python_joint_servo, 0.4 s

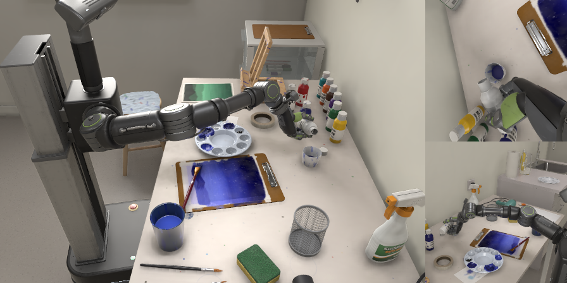R joints 107 24 71 50 85 57 10, 747 -158 851, 95 16 -26, -19 -35 -92, 36, tips 16 23 113, 25 77 114, 7 75 114, -11 74 111, -28 72 99. Torso joints 547. Camera 260 -998 1488, 14 78 -61, 98 -18 0
arm.servo_j([1.868, 0.415, 1.241, 0.874, 1.489, 0.999, 0.181])
arm.gripper.move(0.036)
arm.move_thumb(0.016, 0.023, 0.113)
arm.move_index(0.025, 0.077, 0.114)
arm.move_middle(0.007, 0.075, 0.114)
arm.move_ring(-0.011, 0.074, 0.111)
arm.move_little(-0.028, 0.072, 0.099)
torso.move(0.547)

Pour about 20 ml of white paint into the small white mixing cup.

arm.gripper.move(0.022)
arm.move_thumb(0.018, 0.043, 0.108)
arm.move_index(0.025, 0.070, 0.114)
arm.move_middle(0.006, 0.070, 0.113)
arm.move_ring(-0.011, 0.071, 0.111)
